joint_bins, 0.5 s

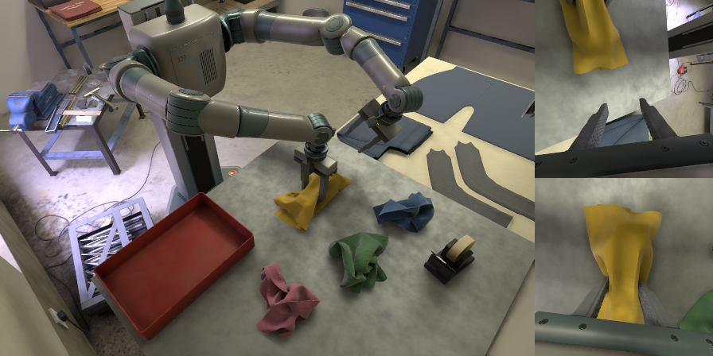R joints 102 7 -117 73 -70 69 -31, 692 -6 35, 1 0 -100, 100 1 1, 60. L joints 100 15 -121 44 -50 106 -66, 683 217 104, -50 -1 -87, -87 -1 50, 64. Torso joints 659. Base. Camera 1134 -585 887, -51 45 -73, 70 71 -5

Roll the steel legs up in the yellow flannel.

142 137 135 137 136 143 125 110 128 128 128 128 128 128 128 127 128 128 128 128
